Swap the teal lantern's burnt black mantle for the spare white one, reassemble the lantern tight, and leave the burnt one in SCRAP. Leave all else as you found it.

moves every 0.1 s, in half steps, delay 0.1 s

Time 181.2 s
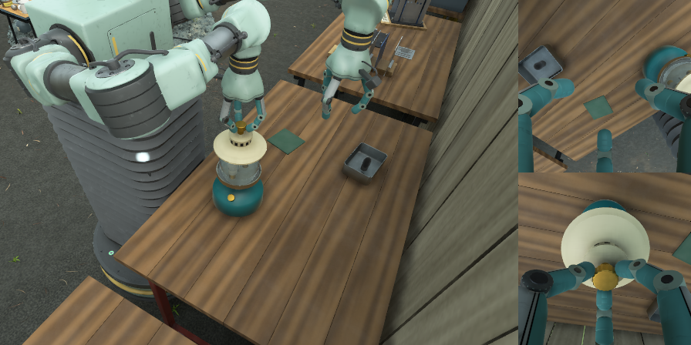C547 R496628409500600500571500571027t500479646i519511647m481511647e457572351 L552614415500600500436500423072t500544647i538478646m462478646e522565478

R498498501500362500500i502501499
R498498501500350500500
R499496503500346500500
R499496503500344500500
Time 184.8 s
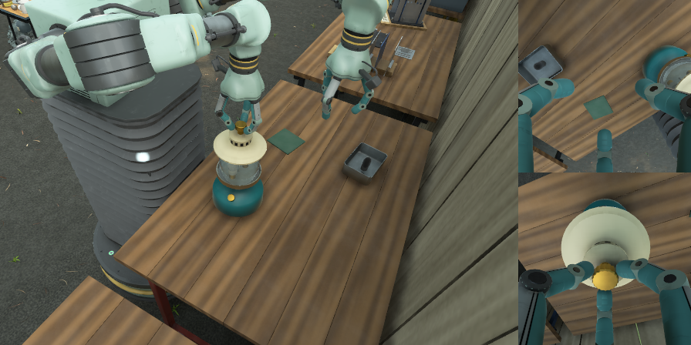C547 R496628409500600500597500523026t500479646i519511646m482510646e453558355 L552614415500600500436500423072t500544647i538478646m462478646e522565478

R498498501500556500500t500505500i498499500m504498500
R498498501500590500500t500502499i497498498m503498498
R499498503500622500500t500506496i490495495m509494495
R499498503500644500500t500511494i484492492m514490492
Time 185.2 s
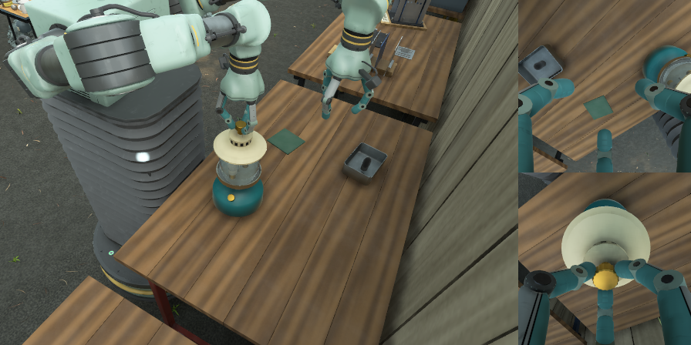C547 R496628409500600500600500495024t500481647i519510647m484510647e453558355 L552614415500600500436500423072t500544647i538478646m462478646e522565478

R499498503499654498500t500512494i483492491m515490491
R499496503499660498500
R498496501499662498500i484493492
R498496501500662500500
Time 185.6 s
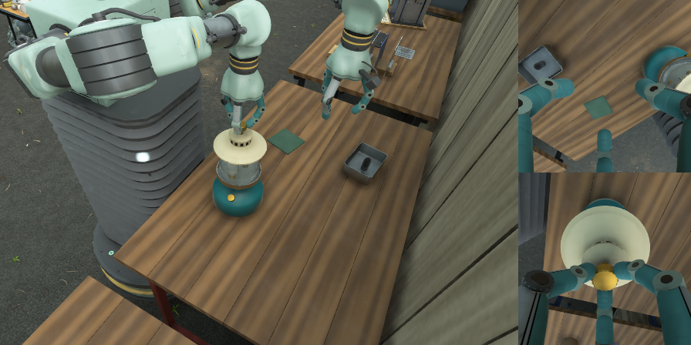C547 R496628409500600500560500420021t500481646i517509646m484509646e453559355 L552614415500600500436500423072t500544647i538478646m462478646e522565478

R498496501500662500500
R498496501500662500500
R498496501499662498500
R498496501499662498500
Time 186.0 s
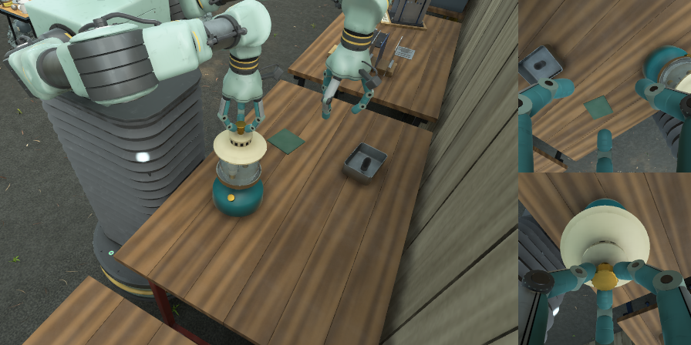C547 R496628409499600500482500402021t500481646i517509646m484509646e454561354 L552614415500600500436500423072t500544647i538478646m462478646e522565478

R498496501499662498500
R498496501500664500500
R498496501500664500500
R498496501500664500500
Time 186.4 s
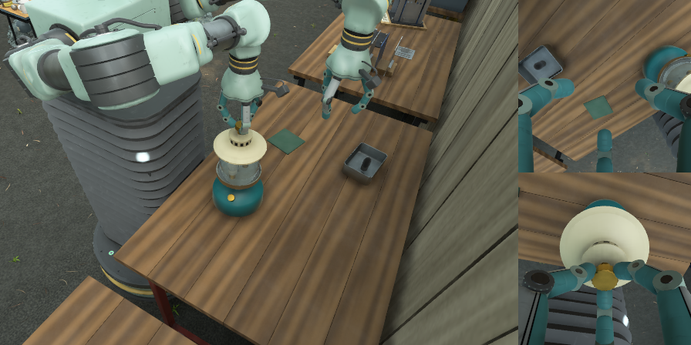C547 R496628409500600500421500438021t500481646i517509646m484509646e454562353 L552614415500600500437500423072t500544647i538478646m462478646e522565478

R498496501498662501500
R497496499498662501500
R497496499498662501500
R497496499500662500500 L496496501
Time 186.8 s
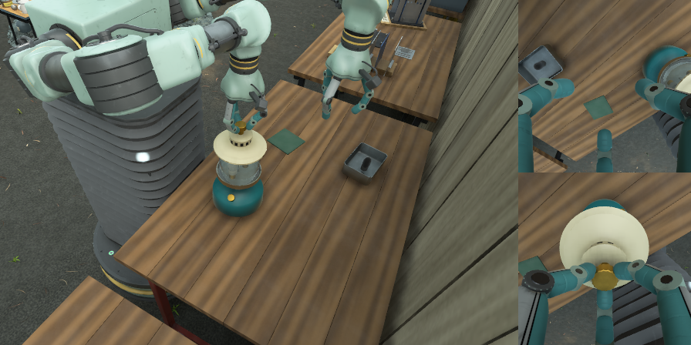C547 R496628409500600500401500516021t500481646i517509646m484509646e455564353 L552614415500600500436500423072t500544647i538478646m462478646e522565478

R497496499499662498500
R497496499500662500500e503512497
R496496500500662500500
R496496500500662500500
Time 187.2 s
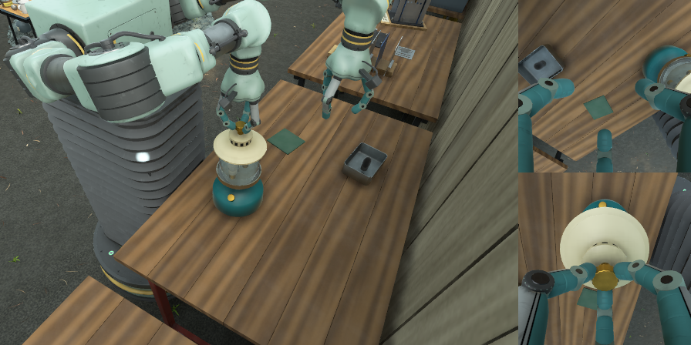C547 R497628409500600500445500584021t500482646i517510646m484509646e455566352 L552614415500600500436500423072t500544647i538478646m462478646e521565478

R496496501500662500500
R496496501498664501500
R496496501498664501500m514489492
R496496501500656500500
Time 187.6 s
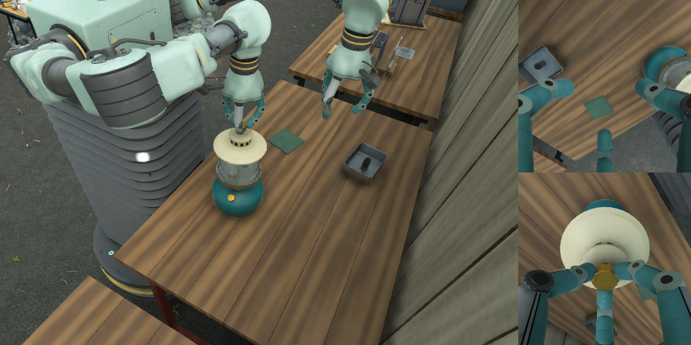C547 R496628409500600500525500597021t500482646i517510646m484509646e456568352 L552614415500600500437500423072t500544647i538478646m462478646e521565478

R496496501500616500500
R496496501500570500500
R496496501500532500500
hold
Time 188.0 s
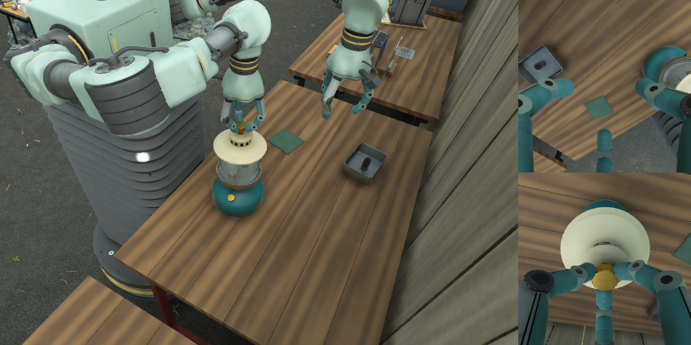C547 R496628409500600500575500566021t500481646i517510646m484509646e457571351 L552614415500600500436500423072t500544647i538478646m462478646e521565478

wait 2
Ri486491493m515491492
Rt500509496i489493495m512493494
R498496501500498500500t500503499i496498498m504497498
R496496501500492500500t500499500i500501500m499500500
R496496501500476500500t500498500i502501500m498501500
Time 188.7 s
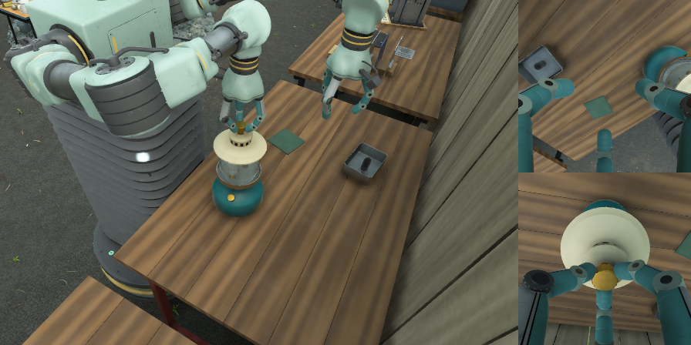C547 R496628409500600500576500565023t500481646i517510646m483509646e457571351 L552614415500600500436500423072t500544647i538478646m462478646e521565478

R498498501500454500500t500497500i503501500m497501500
R498498501500418500500t500497500i503501500
R498498501500386500500i501501500m499501500
R498498501500360500500i501501500m498502500
